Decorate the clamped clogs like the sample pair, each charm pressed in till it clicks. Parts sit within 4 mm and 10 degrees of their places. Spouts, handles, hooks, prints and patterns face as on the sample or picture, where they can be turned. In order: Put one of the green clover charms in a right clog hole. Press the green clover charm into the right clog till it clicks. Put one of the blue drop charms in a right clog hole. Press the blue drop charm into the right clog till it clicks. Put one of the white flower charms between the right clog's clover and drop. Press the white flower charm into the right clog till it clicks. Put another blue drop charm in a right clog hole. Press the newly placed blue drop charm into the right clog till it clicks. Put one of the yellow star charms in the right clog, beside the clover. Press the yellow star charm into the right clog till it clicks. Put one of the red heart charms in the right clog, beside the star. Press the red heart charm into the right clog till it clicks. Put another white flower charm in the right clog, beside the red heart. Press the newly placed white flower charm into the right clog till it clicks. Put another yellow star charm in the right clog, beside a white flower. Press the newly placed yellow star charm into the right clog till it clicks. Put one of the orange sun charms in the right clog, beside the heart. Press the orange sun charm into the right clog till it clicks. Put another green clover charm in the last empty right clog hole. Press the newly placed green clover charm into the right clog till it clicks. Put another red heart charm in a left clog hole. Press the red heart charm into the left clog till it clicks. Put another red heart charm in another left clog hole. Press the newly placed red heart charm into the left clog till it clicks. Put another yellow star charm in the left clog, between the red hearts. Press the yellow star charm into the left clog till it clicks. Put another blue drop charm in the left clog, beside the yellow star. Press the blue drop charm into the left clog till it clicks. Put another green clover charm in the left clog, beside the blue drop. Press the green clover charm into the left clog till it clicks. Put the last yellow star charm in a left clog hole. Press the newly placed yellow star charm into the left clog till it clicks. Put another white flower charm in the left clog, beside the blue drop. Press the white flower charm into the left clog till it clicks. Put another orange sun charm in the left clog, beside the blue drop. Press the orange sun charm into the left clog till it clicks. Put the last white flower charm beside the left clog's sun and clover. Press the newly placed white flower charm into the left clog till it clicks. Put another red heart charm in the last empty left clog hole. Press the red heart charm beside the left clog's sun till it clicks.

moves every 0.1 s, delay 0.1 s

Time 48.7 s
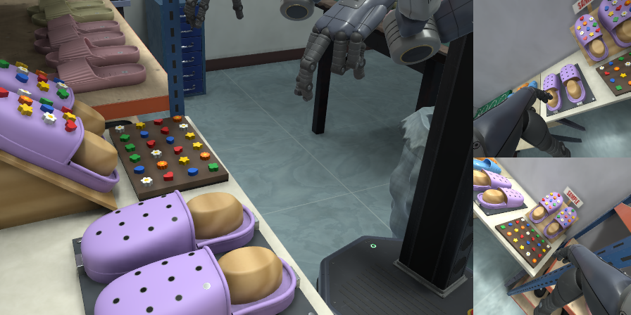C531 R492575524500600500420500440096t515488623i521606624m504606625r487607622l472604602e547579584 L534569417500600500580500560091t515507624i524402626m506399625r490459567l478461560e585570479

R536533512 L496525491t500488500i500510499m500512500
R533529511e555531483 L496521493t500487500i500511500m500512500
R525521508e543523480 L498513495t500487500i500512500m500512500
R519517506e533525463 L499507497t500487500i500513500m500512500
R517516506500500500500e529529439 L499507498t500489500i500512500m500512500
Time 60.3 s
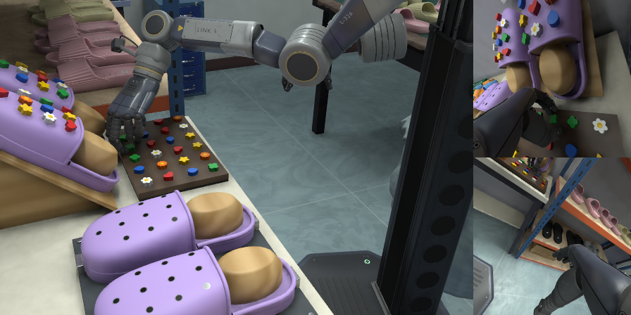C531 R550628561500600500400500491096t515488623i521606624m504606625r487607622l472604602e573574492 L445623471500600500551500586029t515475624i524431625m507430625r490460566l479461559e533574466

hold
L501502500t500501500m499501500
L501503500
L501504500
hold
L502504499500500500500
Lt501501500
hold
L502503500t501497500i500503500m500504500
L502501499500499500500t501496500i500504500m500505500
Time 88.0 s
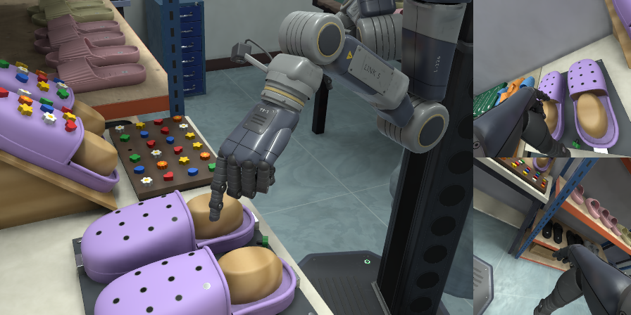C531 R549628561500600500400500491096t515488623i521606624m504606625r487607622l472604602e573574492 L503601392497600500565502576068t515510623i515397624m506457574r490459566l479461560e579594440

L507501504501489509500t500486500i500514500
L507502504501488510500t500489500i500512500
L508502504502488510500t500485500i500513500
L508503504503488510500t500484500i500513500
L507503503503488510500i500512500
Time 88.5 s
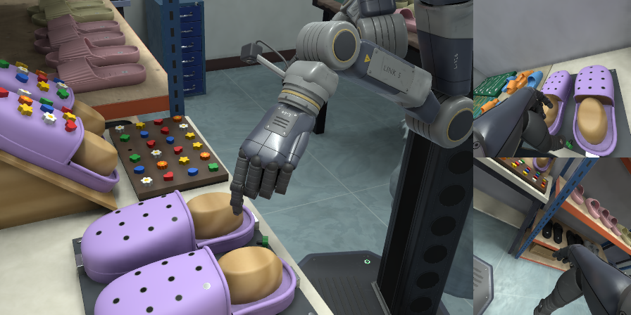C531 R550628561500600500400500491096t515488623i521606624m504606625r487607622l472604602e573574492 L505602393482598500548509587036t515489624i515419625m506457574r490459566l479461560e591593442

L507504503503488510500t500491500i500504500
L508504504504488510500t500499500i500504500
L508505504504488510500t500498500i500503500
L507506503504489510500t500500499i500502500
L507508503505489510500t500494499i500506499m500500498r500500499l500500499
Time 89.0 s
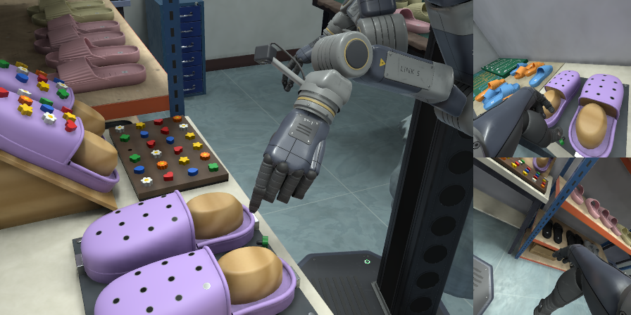C531 R550628561500600500400500491096t515488623i521606624m504606625r487607622l472604602e573574492 L509604395461592500523510597018t515476624i515431625m506457574r490459566l479461560e606588445

L507509503506490510500t500499500i500501500m500500501r500501500l501500500
L507510503505491509500t500496500i500505499m500500499r500500499l500500499
L506511503505491508500t500502500i499500500m500500501r500500501l500500501
L504513503504493506500t500496499i500505499m500500499r500500499l500500499
L504515502503495504500t500501501i500498501m500500501r500500501l500500501
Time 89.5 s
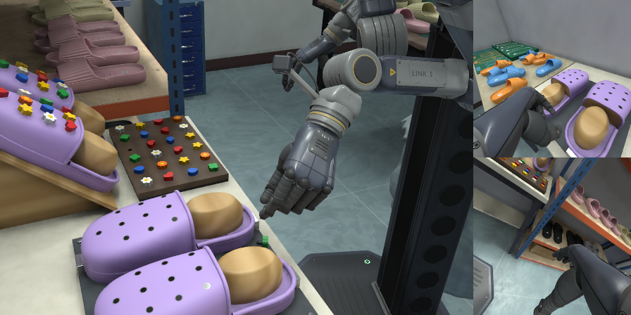C531 R550628561500600500400500491096t515488623i521606624m504606625r487607622l472604602e573574492 L511609396447585501506503600012t515473624i515434625m506457573r490460565l479461559e613584448

L502515501502497503500
L501515500
L500513500
L500511500
L501508501
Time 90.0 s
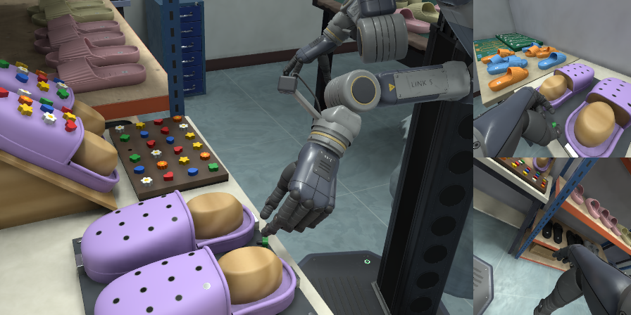C531 R550628561500600500400500491096t515488623i521606624m504606625r487607622l472604602e573574492 L512618397443582500501500600014t515474625i516433626m506457574r490460566l478461560e615582450

L501504501
L500502500
hold
hold
hold
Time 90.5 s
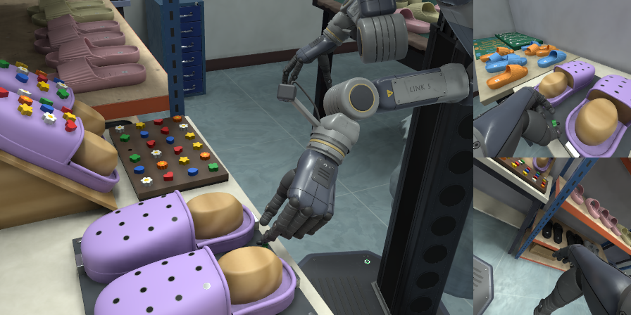C531 R550628561500600500400500491096t515488623i521606624m504606625r487607622l472604602e573574492 L512620397443582500501500600014t515474625i516433626m506457574r490460566l478461560e615582451

L501504500
L501509500
L500511500
L500511501
L500509501
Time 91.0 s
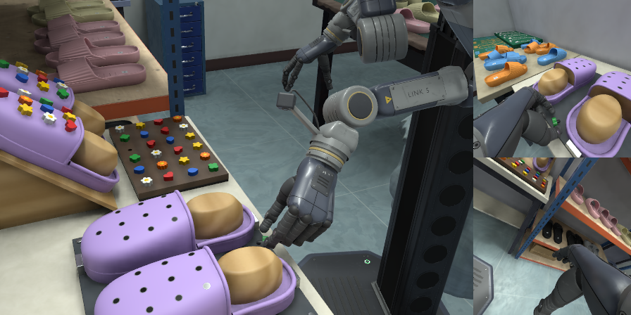C531 R550628561500600500400500491096t515488623i521606624m504606625r487607622l472604602e573574492 L512623397443582500501500600014t515474625i516433626m506457574r490460566l478461560e615582451

L501507500t500494500i500505500
L500504500i500506500
L500502500t500494500i500506500
Lt499494500i500506500
Lt499498499i500502499
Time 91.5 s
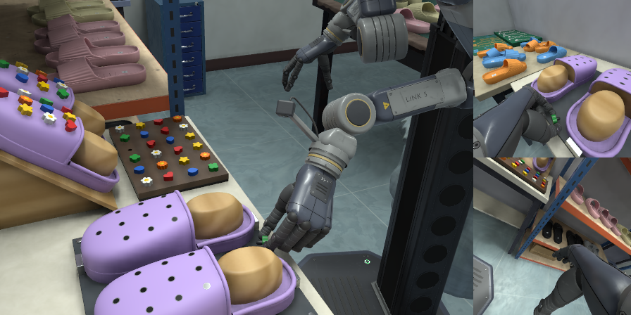C531 R550628561500600500400500491096t515488623i521606624m504606625r487607622l472604602e573574492 L512626397443582500501500600007t516469625i516438626m506457574r490460566l478461560e615582451

Lt499496498i500505498m500500499r500500499l501500498
Lt499496498m500500497r500500497
Lt499494499i501506499l501500497
L501501500i501505499m500500497r500500497
hold
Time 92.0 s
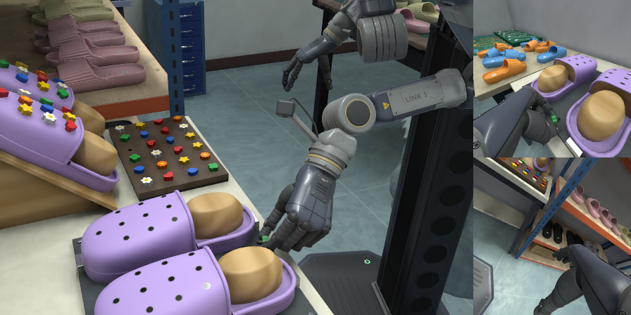C531 R550628561500600500400500491096t515488623i521606624m504606625r487607622l472604602e573574492 L512626397443582500501500600006t516469625i516439626m506457572r490460564l479461558e615582451

Lm500500498r500499498l500499499
hold
hold
L501499500
L500497500
L500491500
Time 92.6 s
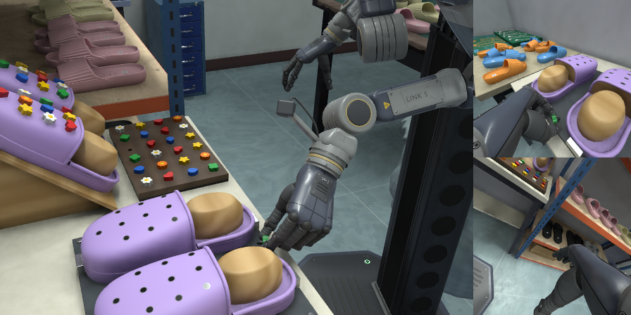C531 R550628561500600500400500491096t515488623i521606624m504606625r487607622l472604602e573574492 L512626397443582501501500600006t516469625i516439626m506456570r490459562l479460556e615582451

L500485500
L501483500
L501483501499501500500
L502480501494505498500
L503476501488508497500
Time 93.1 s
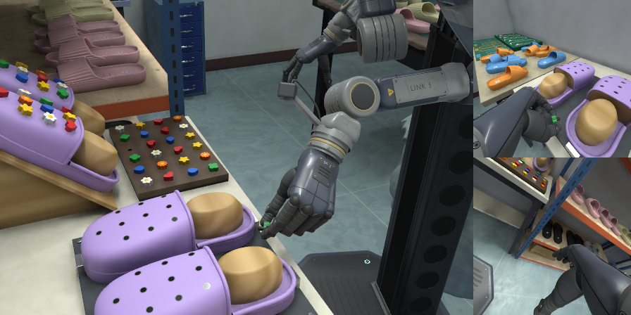C531 R550628561500600500400500491096t515488623i521606624m504606625r487607622l472604602e573574492 L512616397444583499504504600006t515469625i516439626m506456570r490459562l479460556e616582451

L503471502485510497500e513492494
L502468505485511497500e513492492
L495471513486510496500e506497491
L487477521486510496500
L481485525486510495500
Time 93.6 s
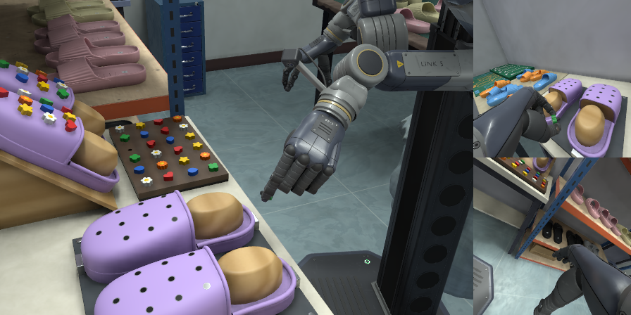C531 R550628561500600500400500491096t515488623i521606624m504606625r487607622l472604602e573574492 L510601401449585486524530593006t515469625i516439626m506456570r490459562l479460556e620579446

L478491527486511495500t501494498
L477496528486511495500
L476499529487510494500
L476500529487510494500
L477501528487511494500
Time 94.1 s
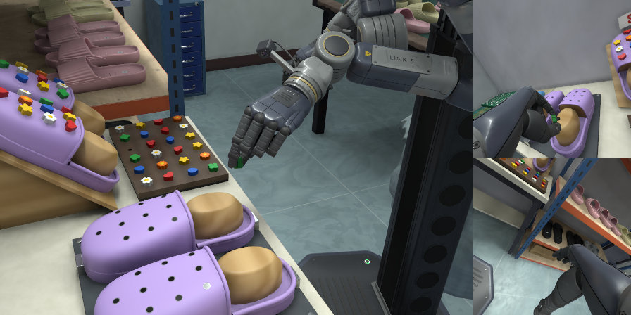C531 R550628561500600500400500491096t515488623i521606624m504606625r487607622l472604602e573574492 L498599416454585473545548575006t516468624i516439626m506456569r490459562l479460556e610586440

L477502528487511493500
L477502528488511493500
L477503528488510493500
L477503528488510492500
L477503528487510492500
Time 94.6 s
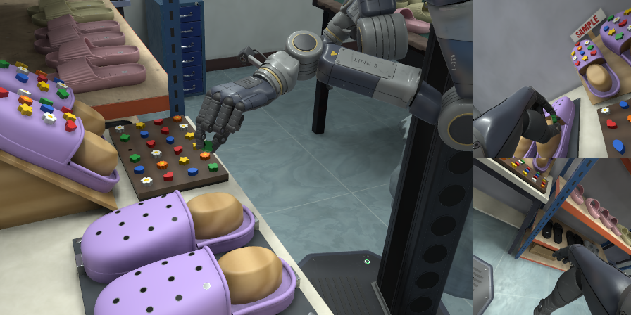C531 R550628561500600500400500491096t515488623i521606624m504606625r487607622l472604602e573574492 L486600430459583462563556554006t516468624i516439626m506456569r490459562l479460556e598591437

L477504528488510491500
L477504528488510491500
L477504528488510491500
L477505527489510491500
L478506527489510490500
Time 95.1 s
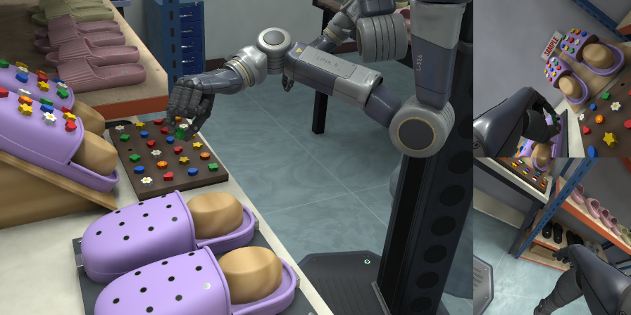C531 R549628561500600500400500491096t515488623i521606624m504606625r487607622l472604602e573574492 L473603445465579450580553527006t516468624i516439626m506456569r490459562l479460556e579594436

L478506528489509490500
L478506528489509490500
L478507527489510489500
L478507527490509489500
L477507527490509489500
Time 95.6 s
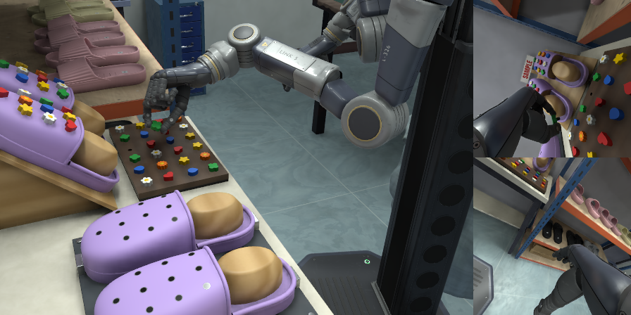C531 R549628561500600500400500491096t515488623i521606624m504606625r487607622l472604602e573574492 L459607461471573438593536499006t516468624i516439626m506456569r490459562l479460556e556592439

L477508526490509488500
L477510525490508488500
L478513522490508488500
L482517511491508488500
L488518500492508488500
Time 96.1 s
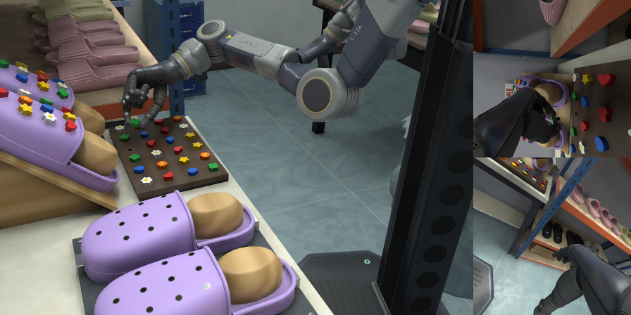C531 R549628561500600500400500491096t515488623i521606624m504606625r487607622l472604602e573574492 L447613472477565428597511480006t516468624i516439626m506456569r490459562l479460556e539584447

L494515496494506491500
L498509495496504495500
L500504497498502498500
hold
L501499500
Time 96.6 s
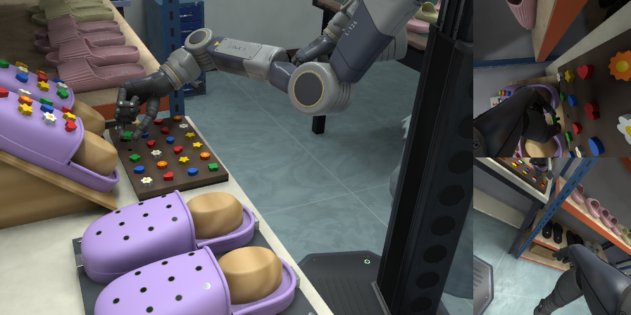C531 R550628561500600500400500491096t515488623i521606624m504606625r487607622l472604602e573574492 L445618471479562425596500473006t516468624i516439626m506456569r490459562l479460556e537583447

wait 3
L501499499
L501500499
L501500499
hold
hold
L501504500
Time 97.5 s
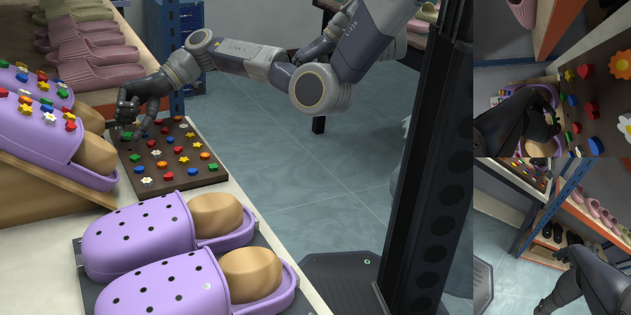C531 R549628561500600500400500491096t515488623i521606624m504606625r487607622l472604602e573574492 L445618470479562425596501473006t516468624i516439626m506456569r490459562l479460556e537583447

L501509500
L501510500
L501508500
L501505500
L501503500
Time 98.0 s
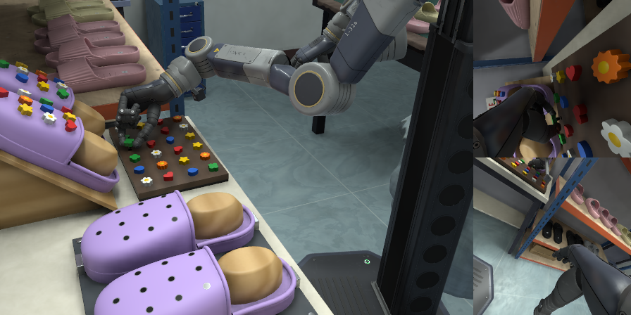C531 R549628561500600500400500491096t515488623i521606624m504606625r487607622l472604602e573574492 L445623470479562425596500473006t516468624i516439626m506456569r490459562l479460556e538583447

L501502500
L501502500
hold
L501500500t501496499i500504499
Lt500499500i500501500
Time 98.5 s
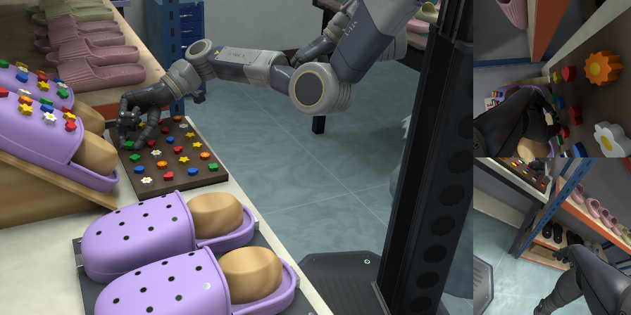C531 R549628561500600500400500491096t515488623i521606624m504606625r487607622l472604602e573574492 L445624470478562425596501473006t516468624i516439626m506456569r490459562l479460556e538583448

Lt500501500i500499500
Lt500502500i500498500
L501499499t500503500i500497500
L501498499t500504500i500496500
L501496500t500504500i500495500m500500502r500500502l500500502
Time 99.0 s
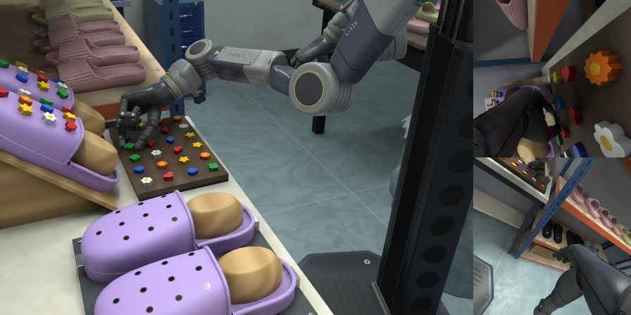C531 R549628561500600500400500491096t515488623i521606624m504606625r487607622l472604602e573574492 L445624470478562425596501473010t515471625i516436626m506456569r490459562l479460556e538583447

L501494500
L500490500m500501503r500500502l500501502
L500485500m500500502r500500502l500500501
L501482500m500500502r500500502l500500501
L501487499m500499502l501500501
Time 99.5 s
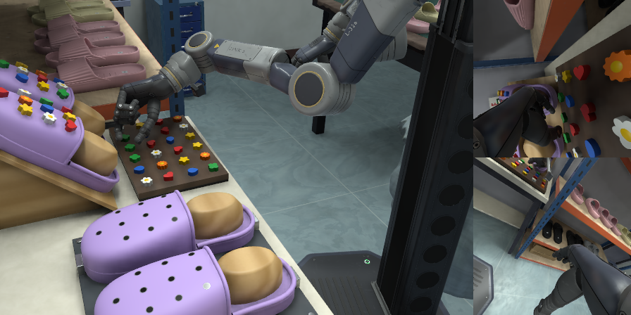C531 R549628561500600500400500491096t515488623i521606624m504606625r487607622l472604602e573574492 L445618470478562425596501473015t515474625i516432626m506457573r490459564l478461558e537583447

Lr500501501
hold
L501500500
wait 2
L501495499507500497500
L501492498515500495500
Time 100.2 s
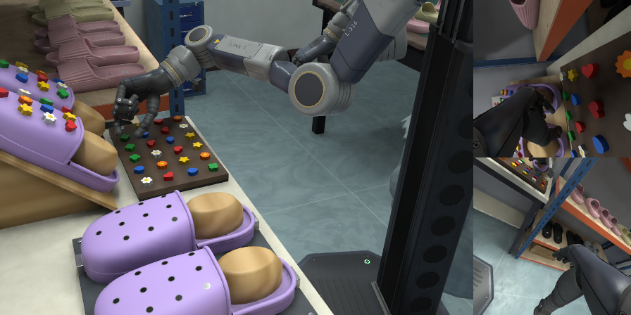C531 R549628561500600500400500491096t515488623i521606624m504606625r487607622l472604602e573574492 L445616470479563425596500473015t515474625i516432626m506456574r490460566l479461559e538584447

L503491499518500495500
L506492500518500496500
L507493500518500496500
L508496500518500495500
L509497501518500495500
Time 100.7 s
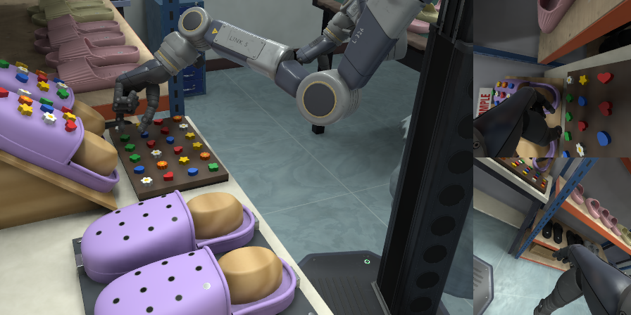C531 R549628561500600500400500491096t515488623i521606624m504606625r487607622l472604602e573574492 L447614471485584448596500473015t515474625i516432626m506456574r490460566l479461559e541586444

L509498501518500495500
L509498501517500495500
L509499500517500495500
L508499500518500495500
L507499500517500495500
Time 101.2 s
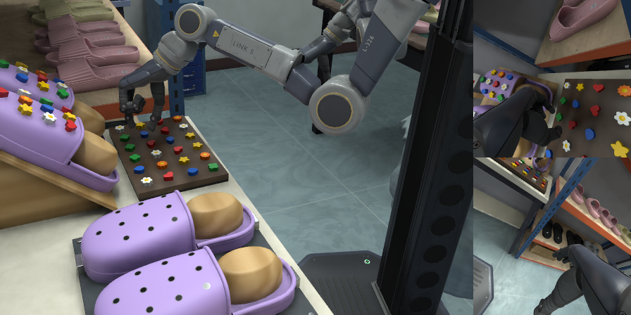C531 R549628561500600500400500491096t515488623i521606624m504606625r487607622l472604602e573574492 L452613473495598483596500473015t515474625i516432626m506456574r490460566l479461559e546588440

L505499500513500496500
L503499500508500498500
L502499500504500499500
hold
hold
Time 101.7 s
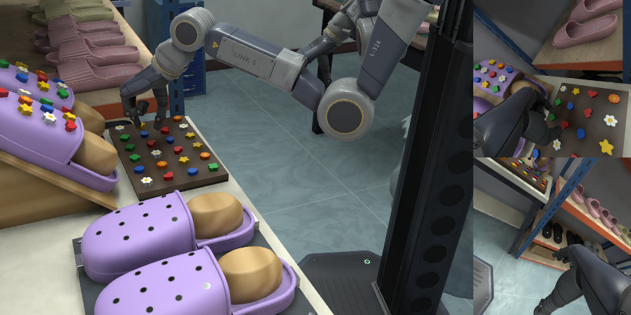C531 R549628561500600500400500491096t515488623i521606624m504606625r487607622l472604602e573574492 L454613474500600500596500473015t515474625i516432626m506456574r490460566l479461559e547589439

hold
Lt500504501i500495501m499500504
Lt499515502i500482502m499498520
Lt500528501i503473501m498477542
Lt500532498i507471498m498445545
Lt501524496i506480496m501446529
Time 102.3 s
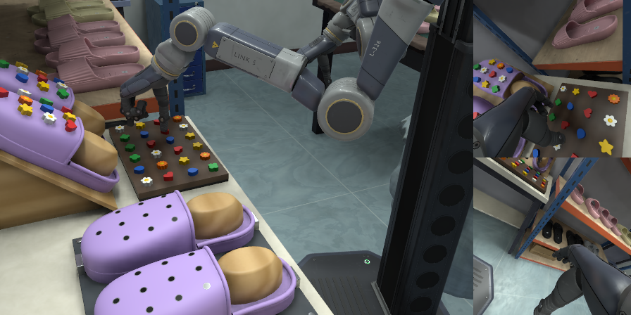C531 R549628561500600500400500491096t515488623i521606624m504606625r487607622l472604602e573574492 L454613474500600500596500473065t515500626i519405627m504435617r490460566l479461559e547589439

Li505489497m502460509
Lm502482500
hold
hold
hold
hold
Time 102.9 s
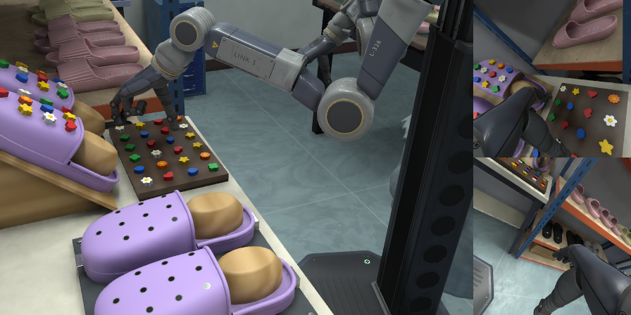C531 R549628561500600500400500491096t515488623i521606624m504606625r487607622l472604602e573574492 L454613474500600500596500473096t516512623i523394624m506393625r490460566l479461559e547589439

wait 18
L504495498500501500500t499486502i500508502m500509500
L507491495500502500500t499483502i500512502m500512500
L509489494500503500500t500484501i500513501m500511500
L510489494500503500500t500489500i500510499m500512500
L514493492500503500500t500489500i500508499m500512500
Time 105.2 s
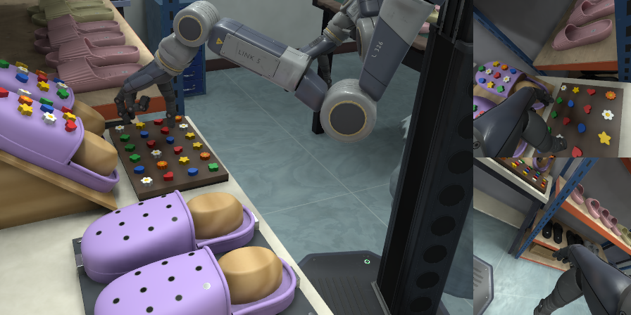C531 R549628561500600500400500491096t515488623i521606624m504606625r487607622l472604602e573574492 L457609472500600500595500469074t515495625i523407626m506405625r490460566l479461559e548589439

L519498488500503500500t500486500i500510500m500512500
L521500486500503500500t500487500i500512500m500512500
L521500487500502500500t500490500i500512500m500512500
L521500487500502500500t500491500i500512500m500512500
L521501486500503500500t500498500i500511500m500510500
